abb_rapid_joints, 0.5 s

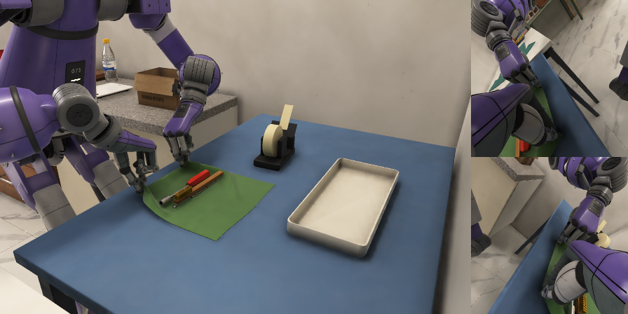R joints 45 52 -51 134 55 -60 -30, 314 -72 24, 17 0 -99, 2 100 0, 0, tips 14 39 125, 17 52 126, 7 43 69, -10 40 61. L joints 29 42 -32 136 52 -72 -38, 310 72 25, 17 1 -99, -5 100 0, 0, tips 15 -40 125, 16 -53 126, 6 -44 71, -10 -40 63. Torso joints 414. Base. Camera 848 -525 396, -49 76 -42, 84 54 0
T_ROB_R: MoveAbsJ [45.5,52.4,-51.1,134.3,54.6,-60.0,-29.8], vmax, fine, tool0;
T_ROB_R: g_MoveTo 0.0;
T_ROB_R: Set_thumb [14.4,39.4,124.5];
T_ROB_R: Set_index [16.6,51.6,125.7];
T_ROB_R: Set_middle [6.7,43.4,69.1];
T_ROB_R: Set_ring [-9.7,40.1,61.1];
T_ROB_L: MoveAbsJ [29.4,41.8,-32.5,135.7,51.5,-72.0,-37.8], vmax, fine, tool0;
T_ROB_L: g_MoveTo 0.0;
T_ROB_L: Set_thumb [14.8,-40.3,124.8];
T_ROB_L: Set_index [16.4,-52.7,126.0];
T_ROB_L: Set_middle [6.2,-43.6,71.3];
T_ROB_L: Set_ring [-9.9,-40.3,63.3];
Set_torso [413.6];
Set_base [0.0,0.0,0.0];

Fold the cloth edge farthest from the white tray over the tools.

T_ROB_R: MoveAbsJ [48.4,52.0,-50.2,133.2,60.2,-62.3,-29.9], vmax, fine, tool0;
T_ROB_R: Set_thumb [19.3,72.2,108.6];
T_ROB_R: Set_index [23.5,17.9,106.8];
T_ROB_R: Set_middle [6.7,43.4,63.3];
T_ROB_R: Set_ring [-9.7,41.1,57.5];
T_ROB_L: MoveAbsJ [33.3,41.1,-32.0,134.8,55.7,-76.0,-35.9], vmax, fine, tool0;
T_ROB_L: Set_thumb [19.7,-76.5,105.7];
T_ROB_L: Set_index [24.3,-15.9,105.0];
T_ROB_L: Set_middle [6.3,-43.7,66.3];
T_ROB_L: Set_ring [-9.9,-40.3,58.4];
